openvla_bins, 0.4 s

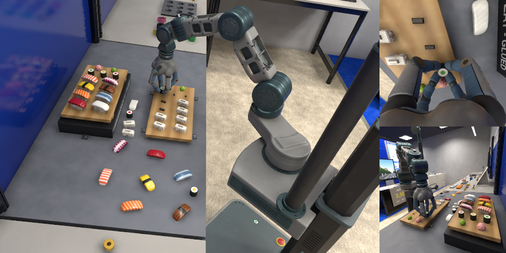R -118 -167 1361, -13 74 67, -38 -66 65, 21, tips 0 -20 156, 20 0 157, 0 20 157, -19 0 157. Base. Camera 1660, 13 -73 -67

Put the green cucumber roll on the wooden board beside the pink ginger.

127 132 131 128 128 128 11 128 123 131 137 128 132 128 136 131 119 128 132 128 128 128
